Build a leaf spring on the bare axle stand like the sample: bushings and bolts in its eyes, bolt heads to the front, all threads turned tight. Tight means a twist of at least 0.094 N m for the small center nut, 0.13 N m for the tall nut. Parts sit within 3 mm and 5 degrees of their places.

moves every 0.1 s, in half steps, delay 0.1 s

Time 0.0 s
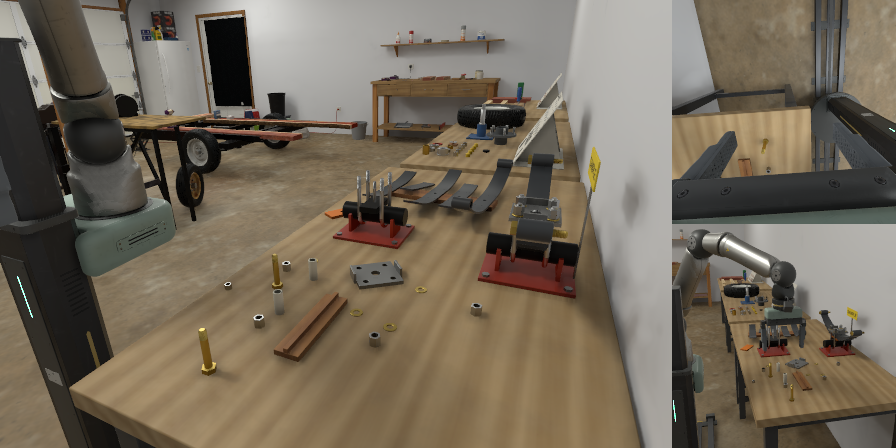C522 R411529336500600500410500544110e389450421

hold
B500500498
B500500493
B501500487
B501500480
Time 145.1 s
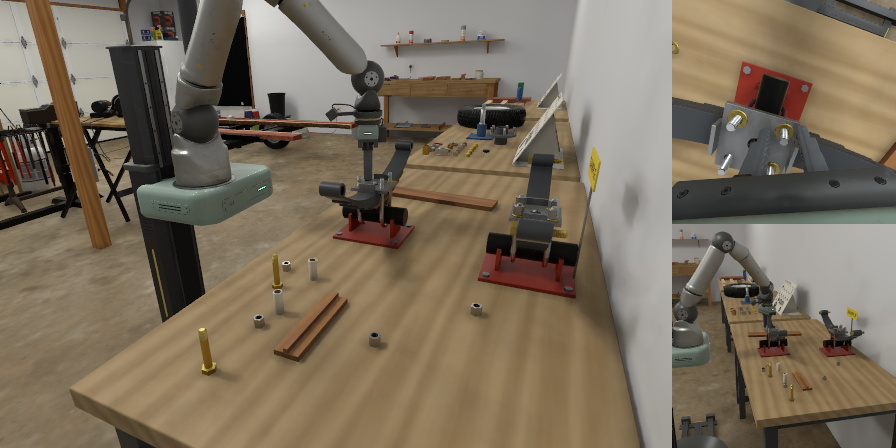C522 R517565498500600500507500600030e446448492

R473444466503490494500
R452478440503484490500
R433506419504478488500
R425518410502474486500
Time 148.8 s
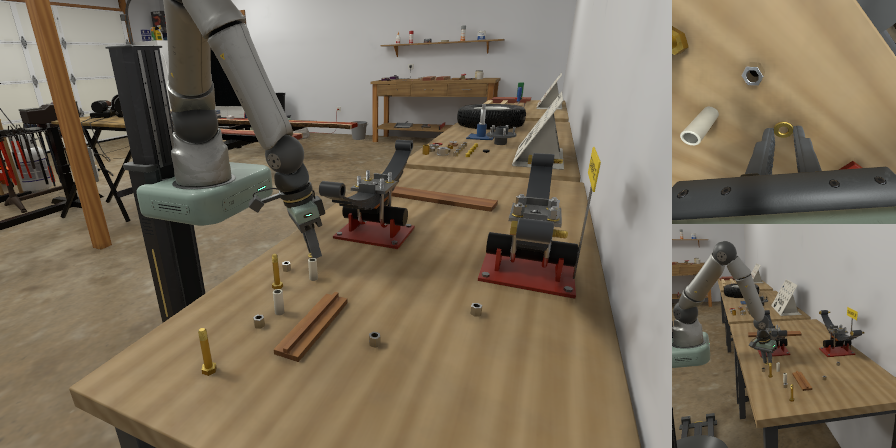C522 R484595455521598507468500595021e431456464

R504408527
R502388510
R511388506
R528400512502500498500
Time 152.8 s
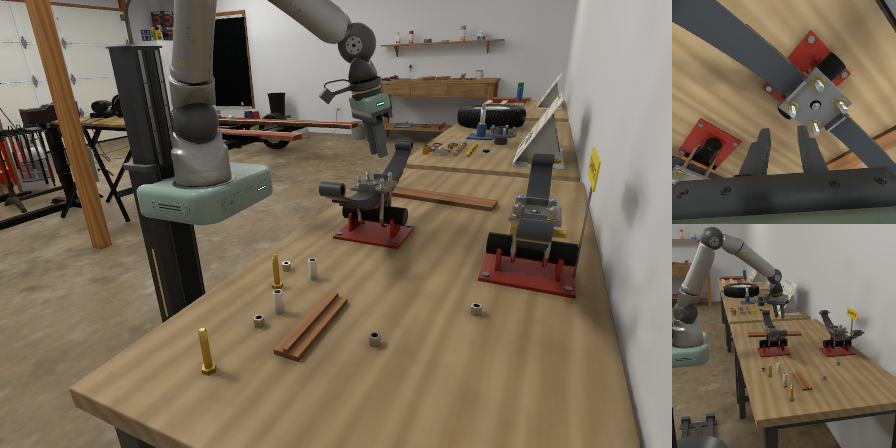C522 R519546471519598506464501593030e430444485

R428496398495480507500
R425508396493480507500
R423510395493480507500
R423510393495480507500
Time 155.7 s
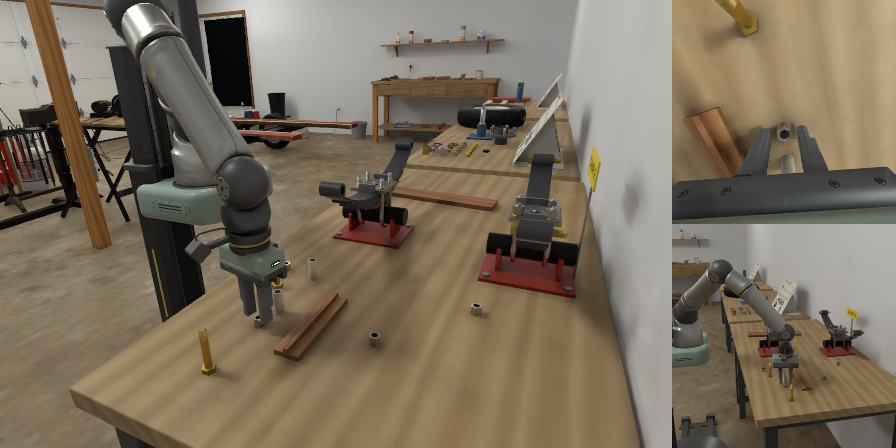C522 R462599393500600500423500564030e416477440

hold
hold
R500500500500500500470
hold
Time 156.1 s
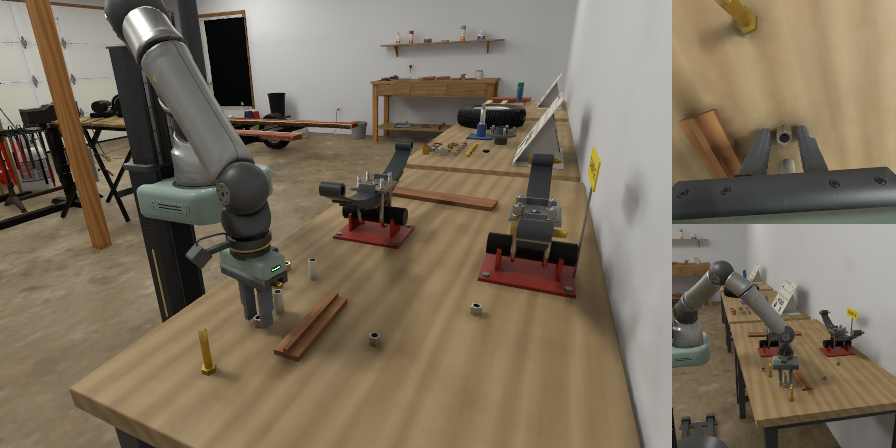C522 R462600393500600500423500564021e417478439

hold
hold
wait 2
R500478502e489490506
R502450502
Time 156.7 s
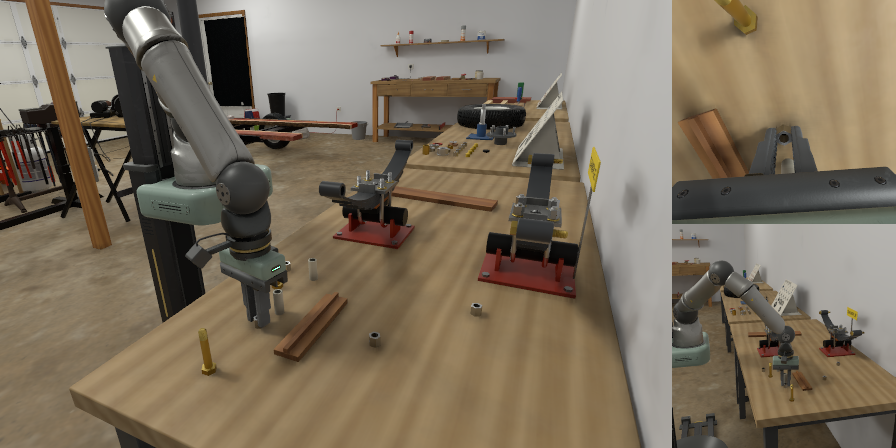C522 R462598393500600500423500564016e416477439

R503418505500498500500
R508396511500496500500
R515384522500492500500
R522382532500488500500
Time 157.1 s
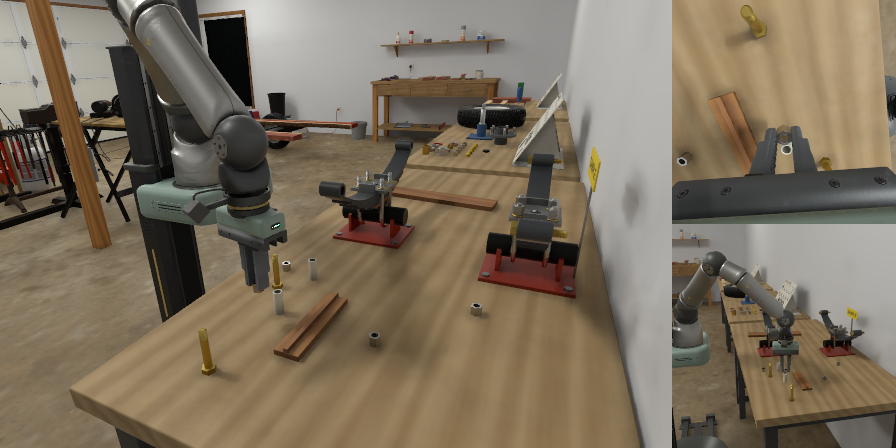C522 R464580395500600500422500562016e414469445

R532390543502482500500
R542398557502478500500
R550414570500472500500
R558430582500466500500
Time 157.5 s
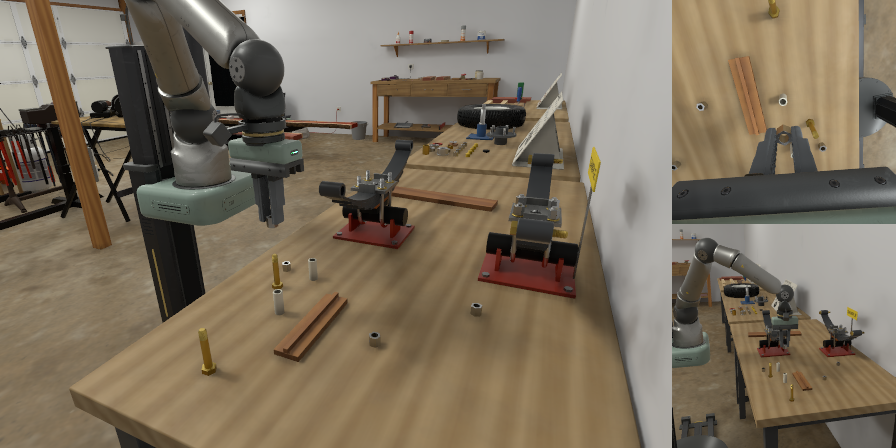C522 R473554408500600499412500547016e413454462

R565448591502464500500e512472540
R570464598502462500500e515480533
R572480602500460500500e522486526
R574494602500460500500
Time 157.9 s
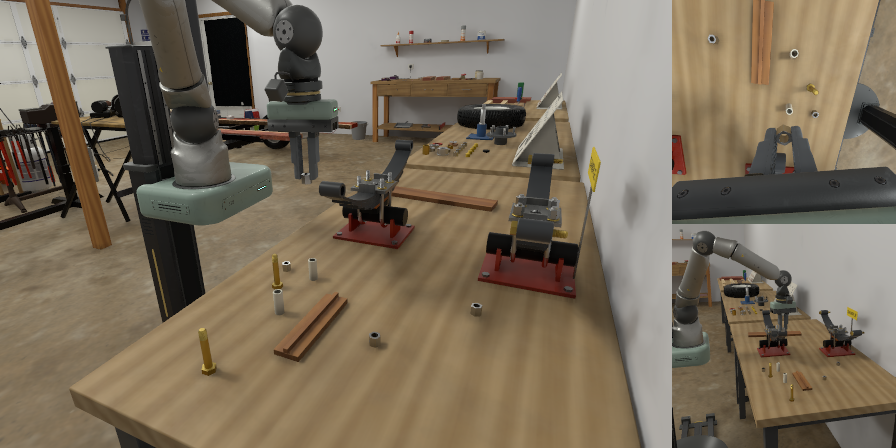C522 R488546429500600499402500520016e417449470

R574504602500460500500
R574510602502460500500
R574512602502460500500
R574512602500460498500
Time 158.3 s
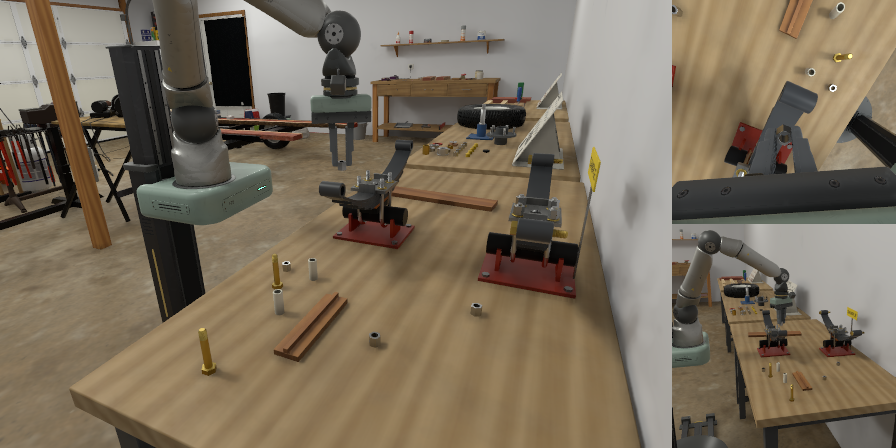C522 R504548451499600500401499489016e426450471

R574514602500460498500
R570514600500462500500
R562520586500466500500
R550528570500472498500
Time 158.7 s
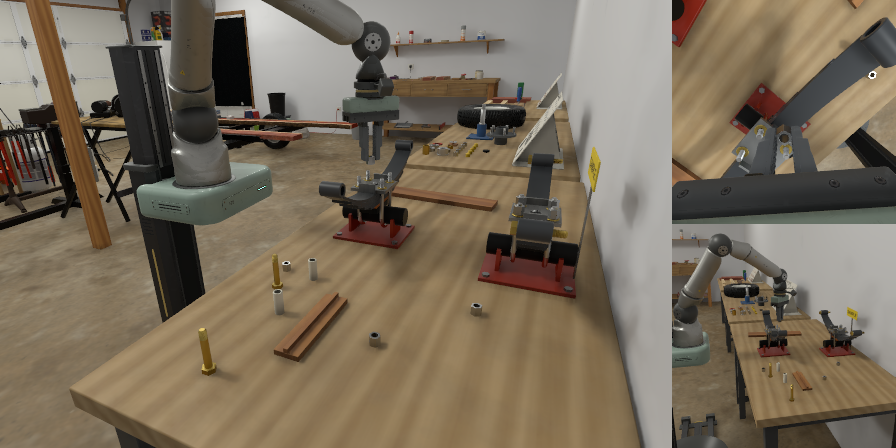C522 R519551473499600499408499461016e438453471

R532536543502484498500
R513536518502494500500
R503522505500498500500
hold
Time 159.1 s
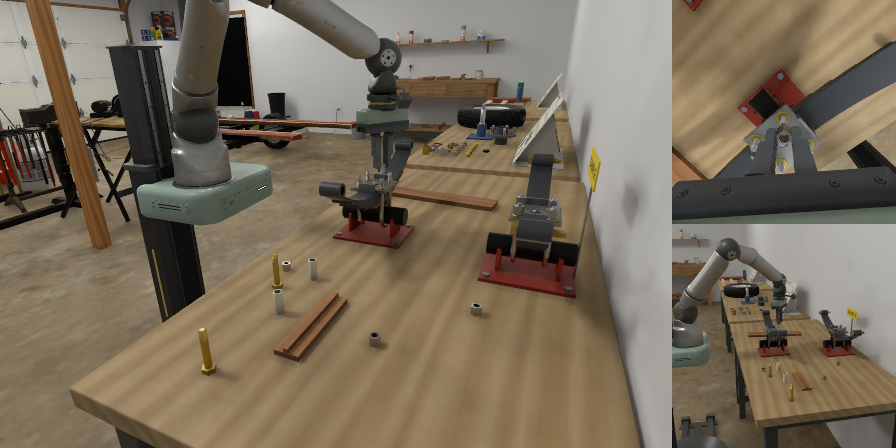C522 R524558479500600500411500454016e444457470

hold
hold
hold
R500512500e501508490
R500522500
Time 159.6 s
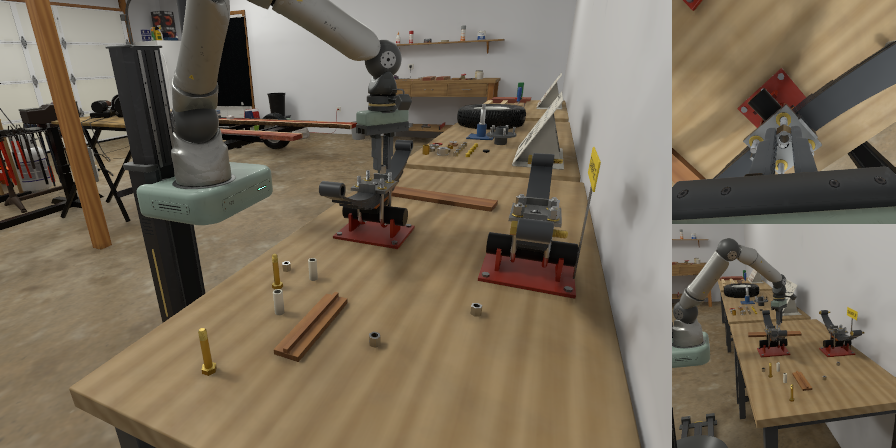C522 R524559479500600500411500454016e445458469

R500526500
R500522502
R500520500
R500518500
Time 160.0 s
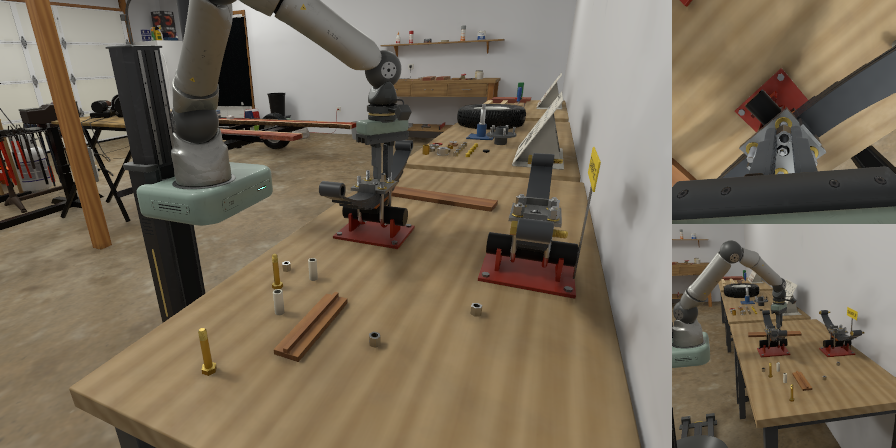C522 R524564479500600500411500454016e447460468

R500512500
hold
hold
R500502500500546500500
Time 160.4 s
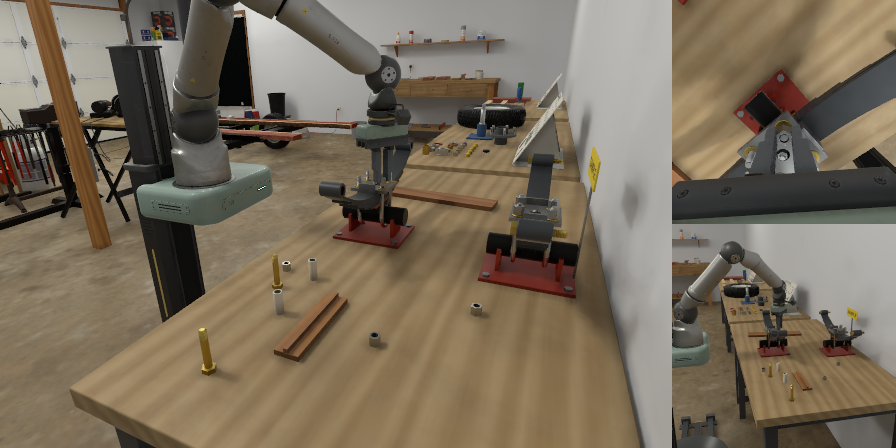C522 R524565479500600500411500454016e447460467

R500502500500592500500
R500502500500608500500
R500502500500610500500
R500502500500610500500
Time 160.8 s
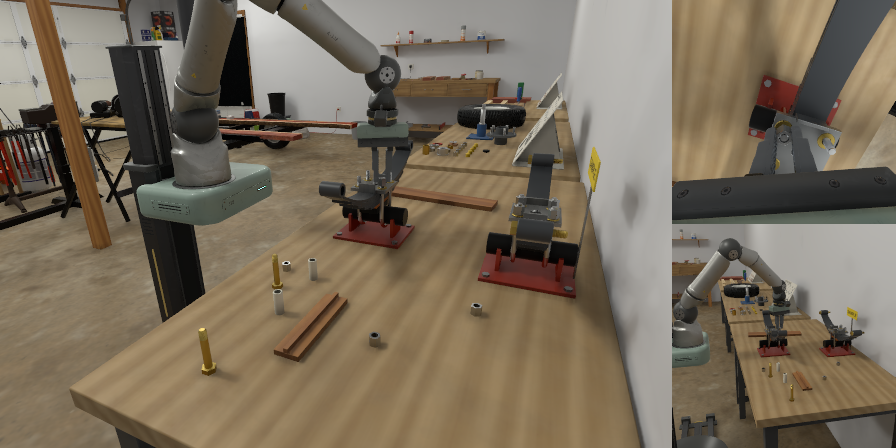C522 R524565479500600500404500527016e449456475

R500502500500608500500
R500502500500608500500
R500502500500610500500
R500502500500610500500e508494527
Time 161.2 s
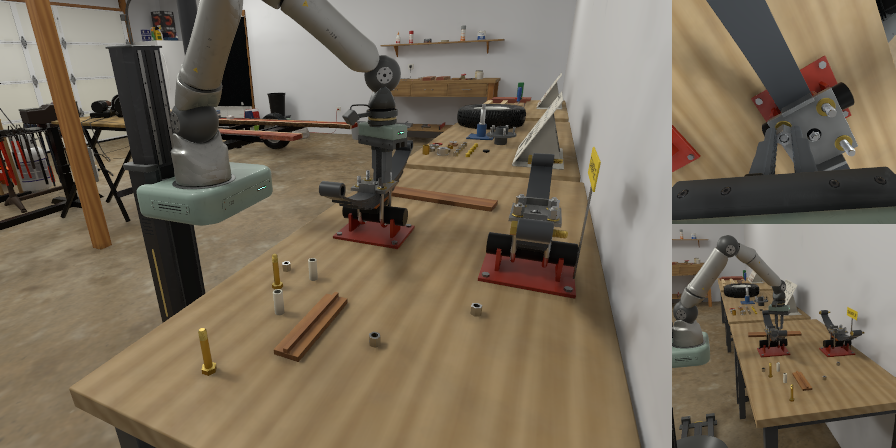C522 R524565479500600500446500584016e450454482

R500502500500610500500
R500502500500610500500
R500502500500610500500
R500502500500608500500
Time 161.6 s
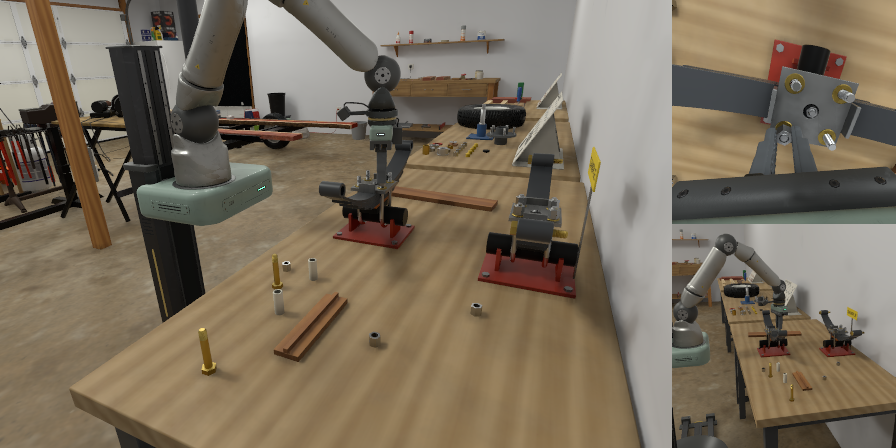C522 R524565479500600500536500593016e452452490

R500502500500608500500
R500502498500610500500
R500502498500610500500
R500502498500610500500
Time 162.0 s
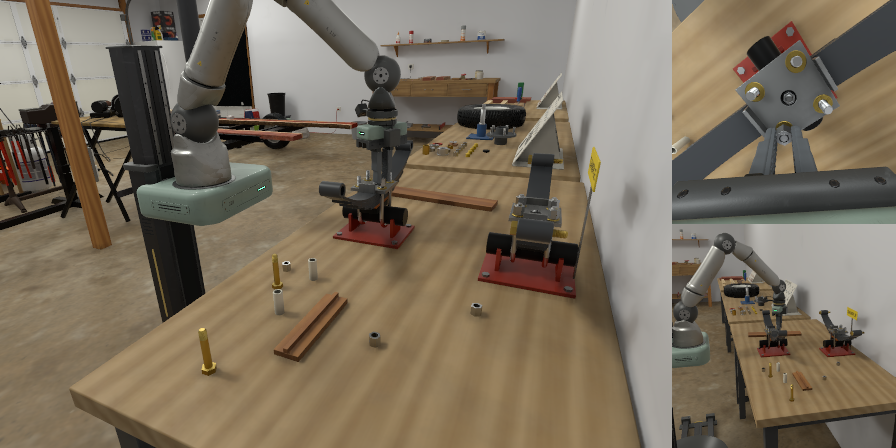C522 R524565479500600500593500536016e454451496

R500502498500610500500e509498520
R500502498500608500500
R500502498500608500500
R500502498500610500500
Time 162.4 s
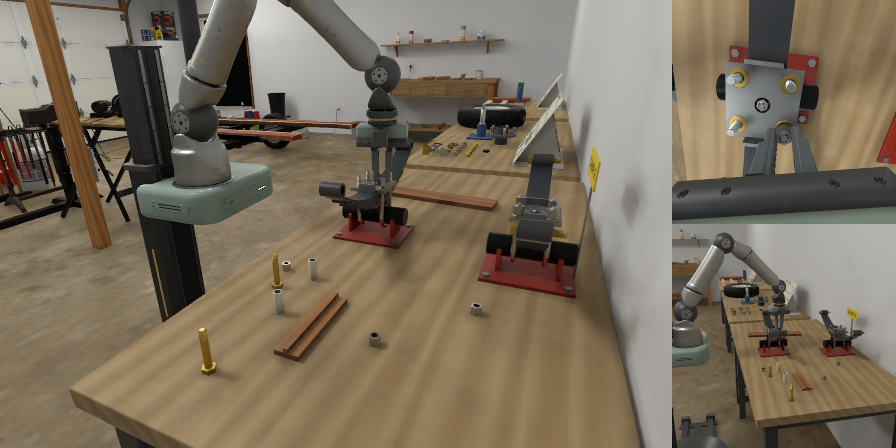C522 R524565479500600500590500455016e456451502

R498502498500610500500
R498502498500608500500
R498502498500602500512
R498502500500564500500
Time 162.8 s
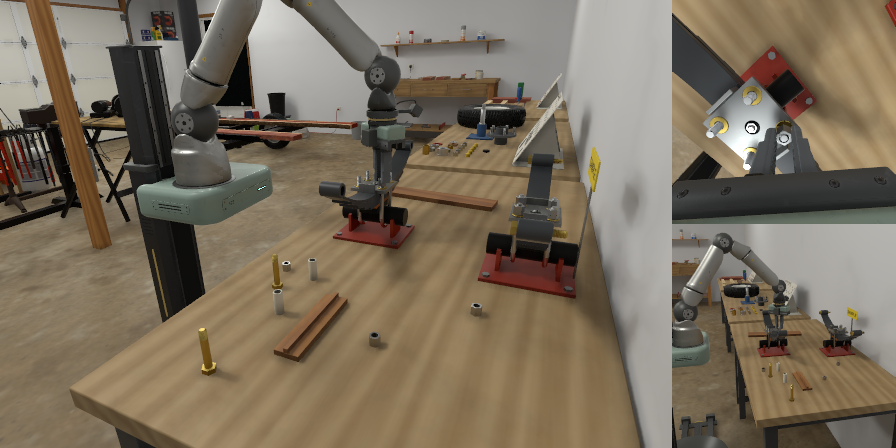C522 R524565479500600500538500407017e458451506

R500500500500522500500
hold
R500500500500492500500
R500500500500454500500
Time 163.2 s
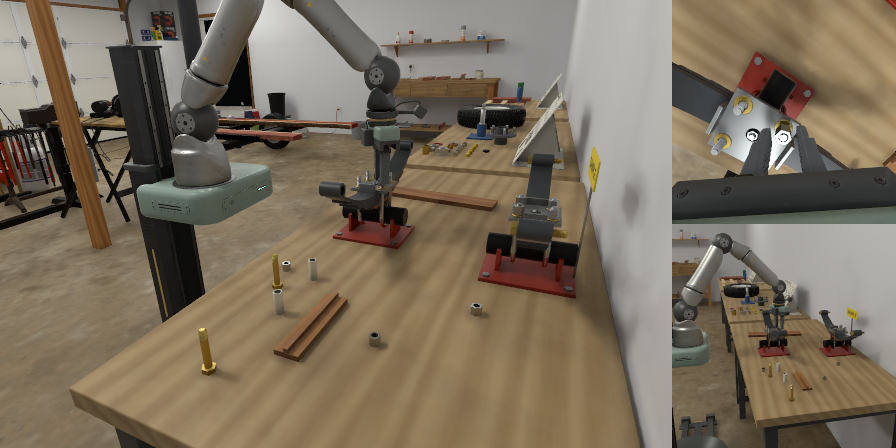C522 R524566479500600500522500402028e459451508

R500500500500414500500
R500500500500398500500
R500500500500394500500e489500468
R500500500500394500500
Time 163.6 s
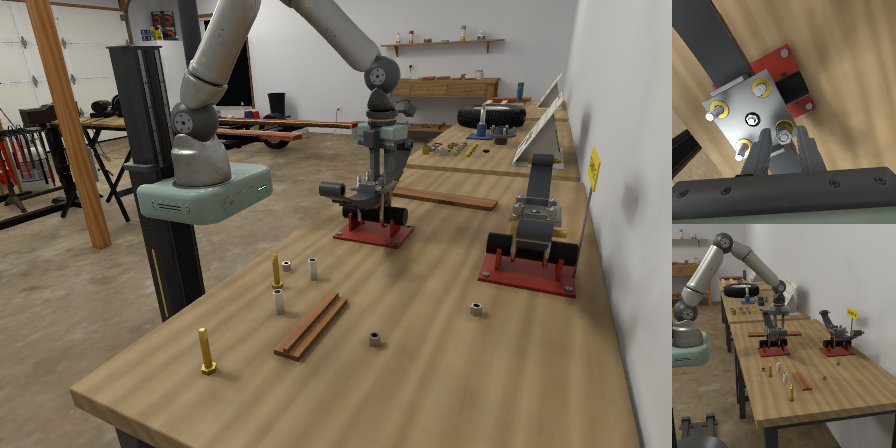C522 R524566479500600500581500441028e457451503

R500500500500394500500
R502500502500394500500
R500500500500396500500
R500500500500396500500
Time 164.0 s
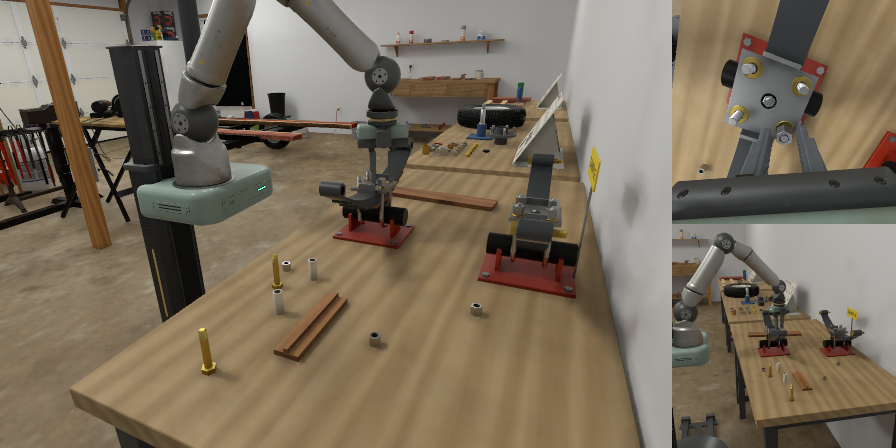C522 R524566479500600500600500507028e455451499

R500500500500394500500
R500500500500394500500
R500500500500394500500
R500500500500394502500
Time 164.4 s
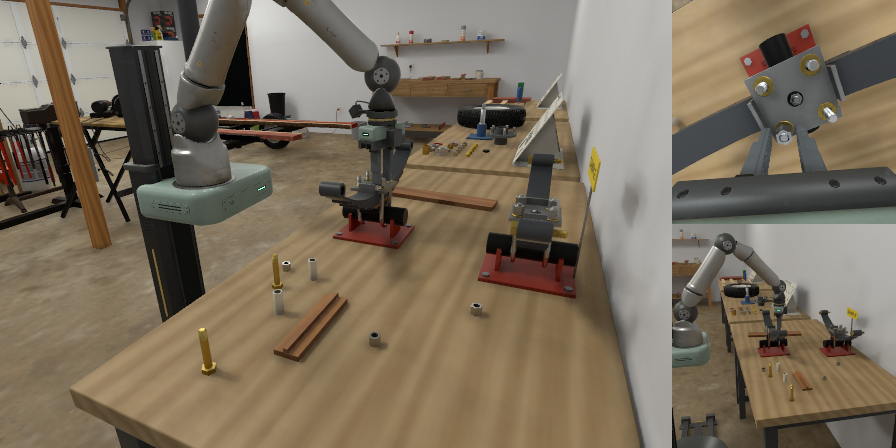C522 R524566479500600500556500583028e453451492

R500500500500396502500e491506466
R500500500500396500500
R498500498500394500500
R500500500500394500500
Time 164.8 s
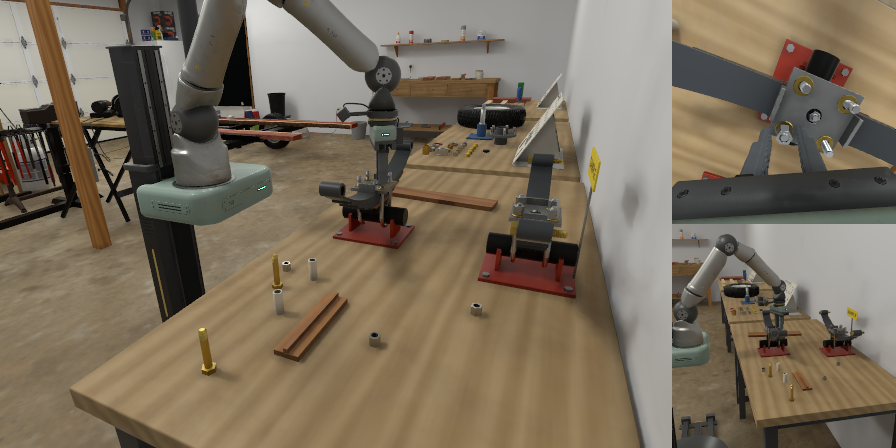C522 R524565479500600499479500598028e451453485

R500500500500396500500
R500500500500394500500
R500500500500394500500
R500500500500396500500
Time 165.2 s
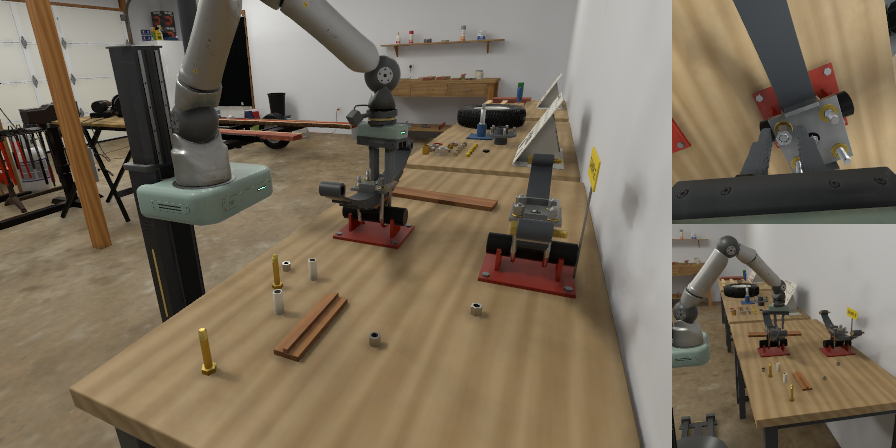C522 R524565479500600500420500561028e450454480

R500500500500396500500e490518458
R500500500500394500500
R500500498500394500500
R500500500500394500500
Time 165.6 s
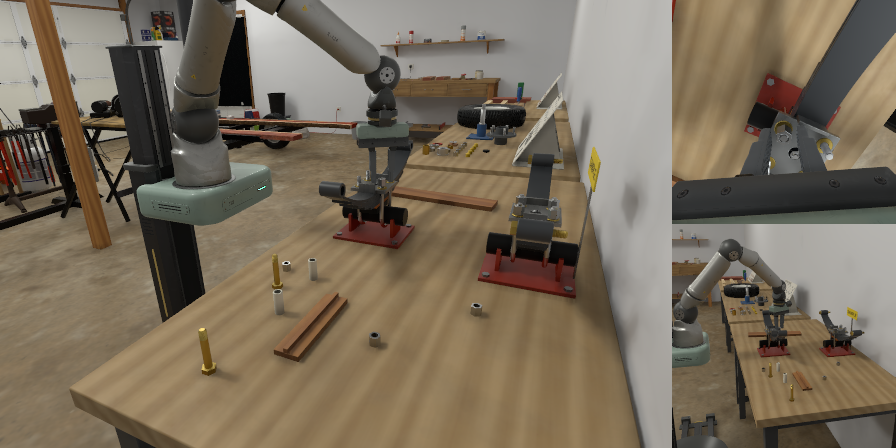C522 R524565479500600500401500485028e448458472

R500500500500402500500
R500500500500440500500
R500500502500480500500
hold
